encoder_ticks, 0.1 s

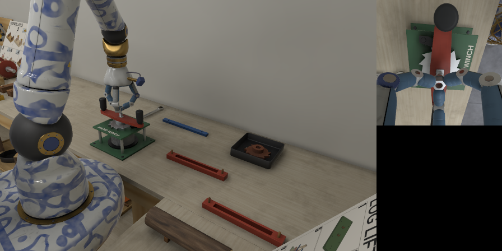R joints 3 13 41 119 -11 51 -121, 365 207 130, 0 1 -100, -97 26 1, 15, tips 0 -15 131, 14 8 133, -14 7 133. Torso joints 534. Base. Camera -86 -556 517, 63 63 -46, 71 -70 3
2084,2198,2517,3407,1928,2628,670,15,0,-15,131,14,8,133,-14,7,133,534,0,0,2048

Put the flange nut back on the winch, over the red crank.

2083,2197,2516,3411,1926,2623,674,0,0,-7,127,-3,0,119,3,0,119,534,0,0,2048
